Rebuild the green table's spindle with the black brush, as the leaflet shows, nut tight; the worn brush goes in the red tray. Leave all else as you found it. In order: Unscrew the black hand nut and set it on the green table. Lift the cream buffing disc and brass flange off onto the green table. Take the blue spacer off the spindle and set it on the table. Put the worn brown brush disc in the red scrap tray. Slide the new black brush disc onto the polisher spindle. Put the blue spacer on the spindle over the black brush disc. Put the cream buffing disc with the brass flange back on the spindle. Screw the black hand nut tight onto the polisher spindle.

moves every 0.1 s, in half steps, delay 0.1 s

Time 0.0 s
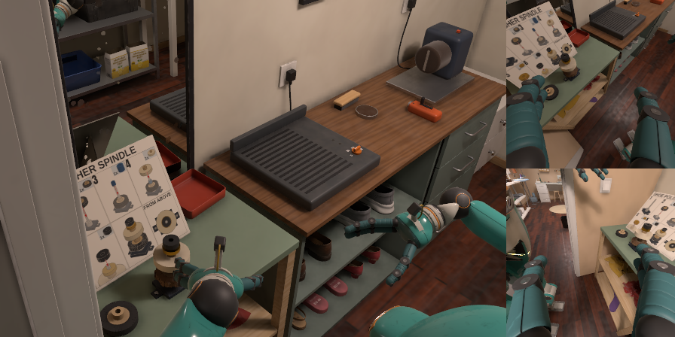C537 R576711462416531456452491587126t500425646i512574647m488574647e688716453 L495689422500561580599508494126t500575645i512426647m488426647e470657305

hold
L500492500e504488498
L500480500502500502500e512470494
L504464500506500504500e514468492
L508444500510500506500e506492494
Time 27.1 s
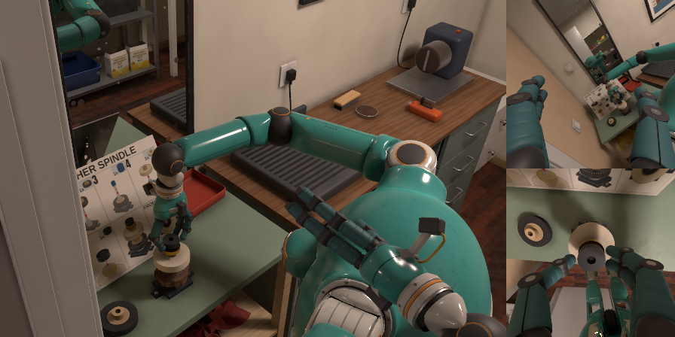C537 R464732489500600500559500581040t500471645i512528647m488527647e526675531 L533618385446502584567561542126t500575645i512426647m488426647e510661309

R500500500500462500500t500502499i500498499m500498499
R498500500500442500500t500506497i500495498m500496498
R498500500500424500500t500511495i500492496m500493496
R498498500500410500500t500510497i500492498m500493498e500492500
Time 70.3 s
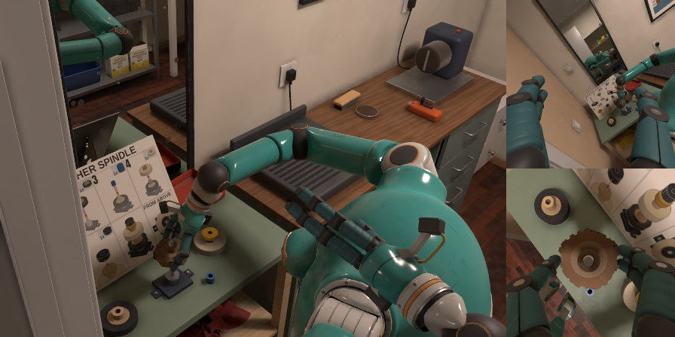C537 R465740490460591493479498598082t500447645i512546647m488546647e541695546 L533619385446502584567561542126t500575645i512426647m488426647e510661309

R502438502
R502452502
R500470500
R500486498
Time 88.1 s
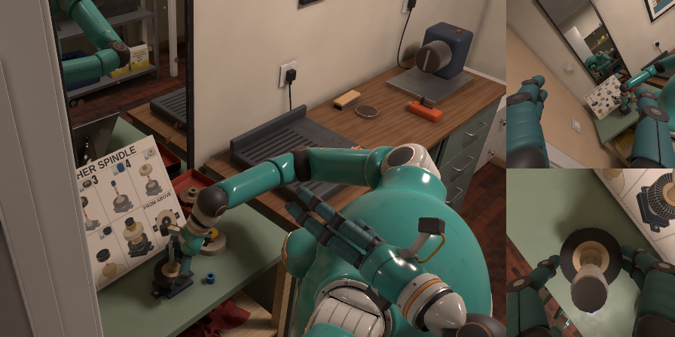C537 R465759489460591493479498598088t500447645i512551647m488552646e545709542 L533619385446502584567561542126t500575645i512426647m488426647e510661309

R556478512502496498500t500496500
R566486516504496498500t500499500m500501500
R570502516504496498500e543496537
R562516514502496498500
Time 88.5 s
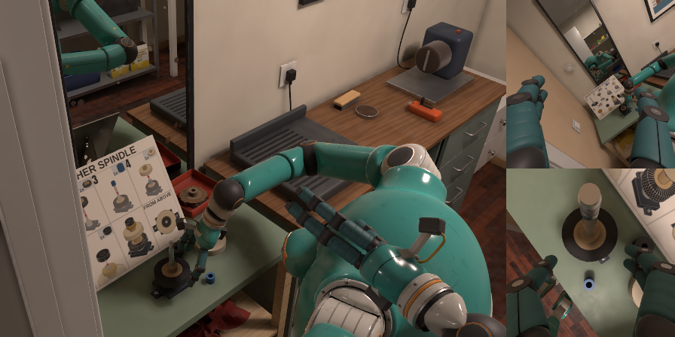C537 R476755492461592494476496597100t500441645i512557647m488558646e551708548 L533618385446502584567561542126t500575645i512426647m488426647e510661309

R550526513502496498500
R534522509502496498500
R520516505502496498500
R508508502
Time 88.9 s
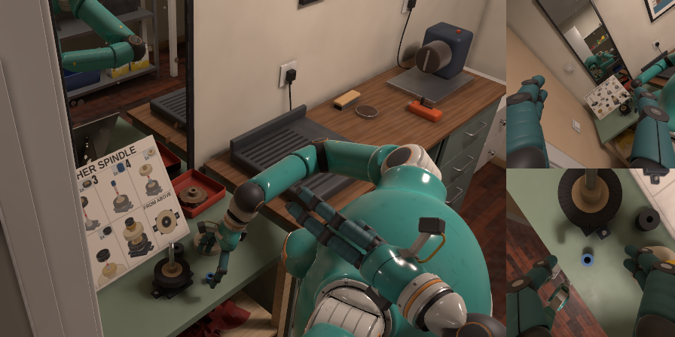C537 R488759494462592494473495596100t500441645i512557647m488558646e559709553 L533618385446502584567561542126t500575645i512426647m488426647e510661309

hold
hold
R500510498t500505500i500496500m500494500
R500520498500500498500t500513500i500488500m500487500
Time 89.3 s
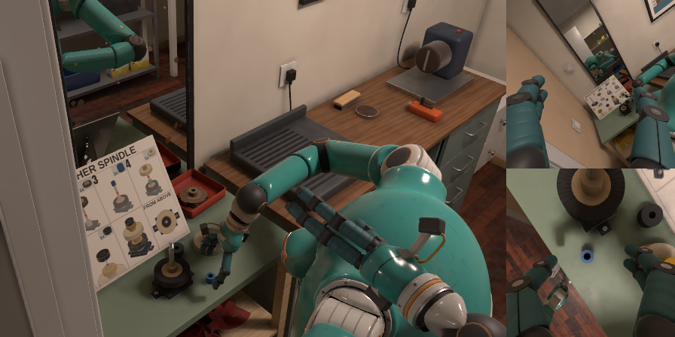C537 R489760494463593494472495596100t500441645i512557647m488558646e560710553 L533618385446502584567561542126t500575645i512426647m488426647e510661309

R502530496i500488500m500487500
R500532496i500488500m500487500
R500526498t500504500i500488500m500487500
R500514500t500503500i500488500m500487500
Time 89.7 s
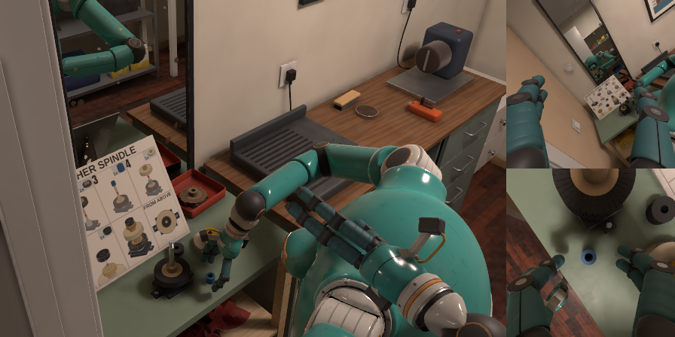C537 R489766494463593494472495596075t500453645i512545647m488545646e561713552 L533619385446502584567561542126t500575645i512426647m488426647e510661309

R500506500t500505500i500488500m500488500
Rt500508500i500488500m500488500
Rt500511500i500488500m500489500
Rt500512500i500488500m500489500
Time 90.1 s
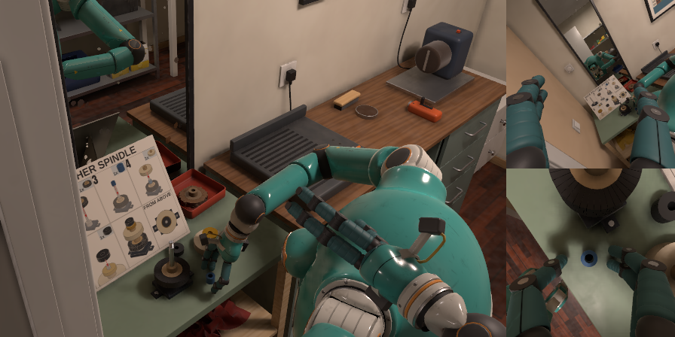C537 R489768494463593494472495596056t500458645i512532647m488530646e561714551 L533618385446502584567561542126t500575645i512426647m488426647e510661309

Rt500512500i500488500m500489500
Rt500512500i500488500m500489500
Rt500512500i500495500m500494500
Rt500512500i500494500m500496500
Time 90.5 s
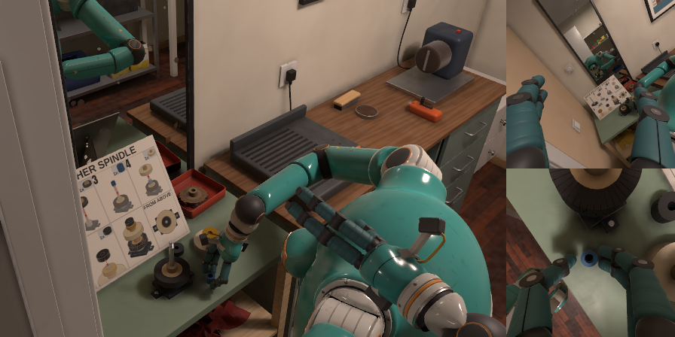C537 R489768494463593494472495596029t500472646i512518647m488517646e561714551 L533618385446502584567561542126t500575645i512426647m488426647e510661309

Rt500509500i500499500m500499500
Rt500502499i500495499m500496500
Rt500503497i500492497m500493498
Rt500504497i500491497m500492498
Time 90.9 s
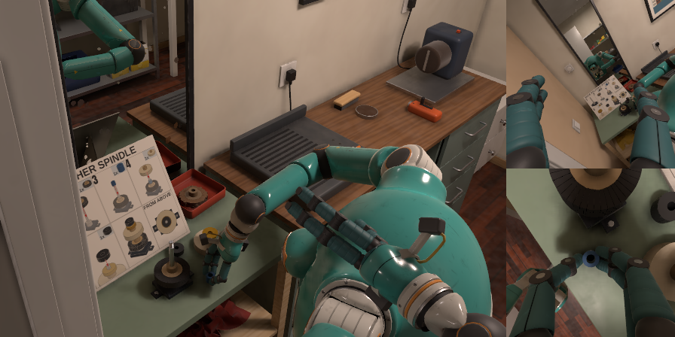C537 R489767494463593494472495596017t500481646i512515647m488515647e561714552 L533618385446502584567561542126t500575645i512426647m488426647e510661309

Rt500507498
Rt500506498i500496499m500496499
hold
Rt500506498
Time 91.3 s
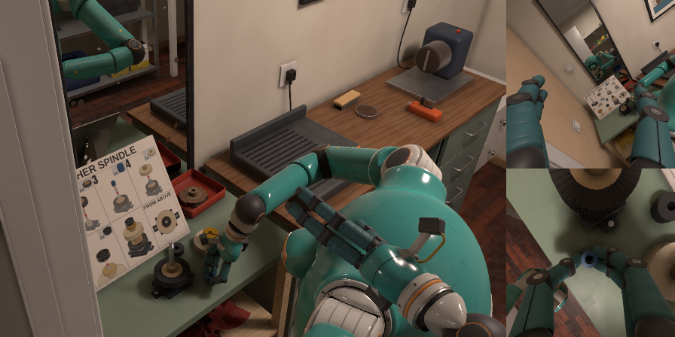C537 R489767494463593494472495596015t500480645i512512646m488512646e561714552 L533619385446502584567561542126t500575645i512426647m488426647e510661309

hold
R500496500
R498486500
R496468500
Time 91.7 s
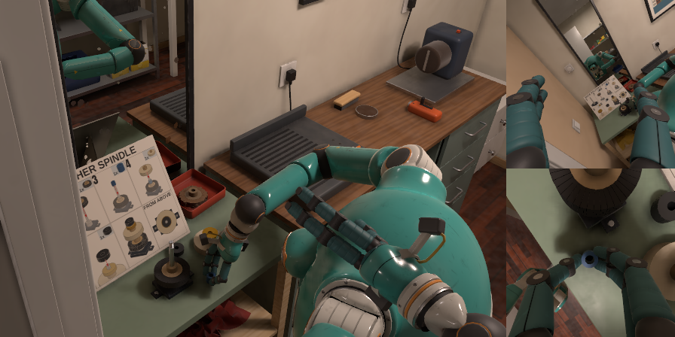C537 R489767494463593494472495596015t500480645i512512647m488512646e561713552 L533619385446502584567561542126t500575645i512426647m488426647e510661309

R494450500e484470506
R490428498e474458507
R482412497e466452503
R478406495
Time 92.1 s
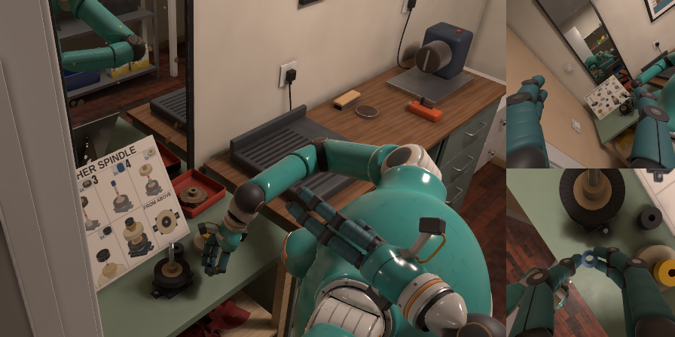C537 R487756494463593494472495596015t500480645i512512647m488512646e558707553 L533618385446502584567561542126t500575645i512426647m488426647e510661309

R474400493
R470408493
R464418493502498500500
R456442493
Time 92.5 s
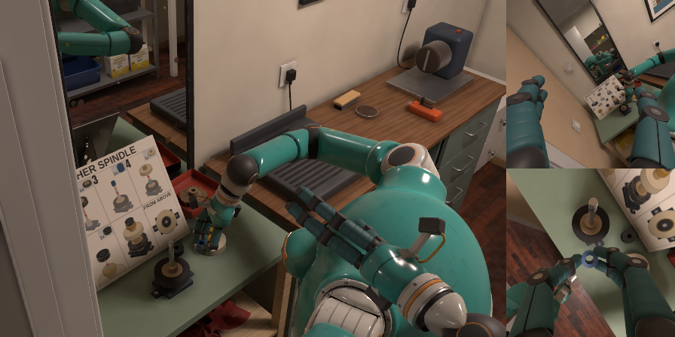C537 R482736492463593494472495596015t500480645i512512647m488512646e549697552 L533618385446502584567561542126t500575645i512426647m488426647e510661309

R448464491
R446486492
R448498489
R460504493500500500500
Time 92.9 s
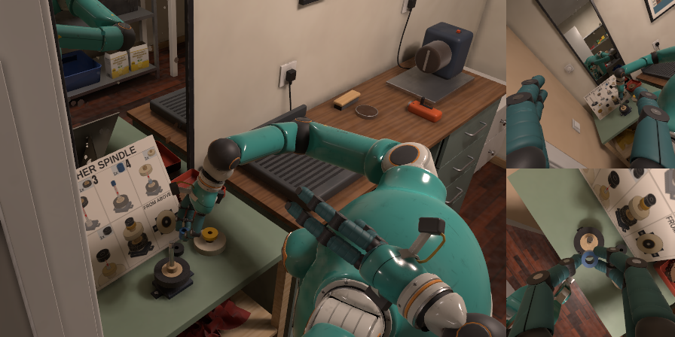C537 R471727491464593495472494596015t500480645i512512647m488512646e541691547 L533619385446502584567561542126t500575645i512426647m488426647e510661309

R476502497
R490500498
hold
hold
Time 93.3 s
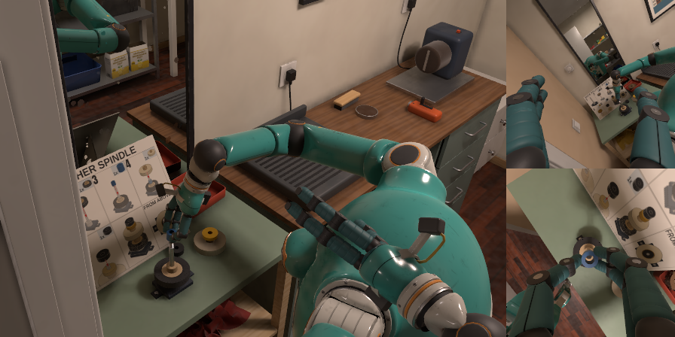C537 R465727490464593495472494596015t500480645i512512647m488512646e537691543 L533618385446502584567561542126t500575645i512426647m488426647e510661309

hold
R496504500502500492500
R494508498506500484500
R496510496506500488500t500505499m500495498
R500510498
